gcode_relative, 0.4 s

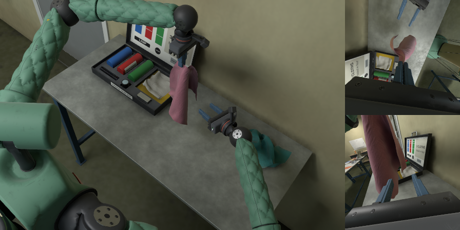R 748 -155 240, 26 95 -18, 96 -26 -1, 50. L 728 -20 437, 0 0 -100, -100 0 0, 2. Base. Camera -34 -569 1317, 49 37 -79, 64 -77 3

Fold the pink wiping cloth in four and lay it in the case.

T1 G91 G1 X15.2 Y44.3 Z10.1 A-1.1 B0.1 C-3.5 S49.7
T2 G91 G1 X0.0 Y0.0 Z0.0 A0.0 B0.0 C0.0 S3.4
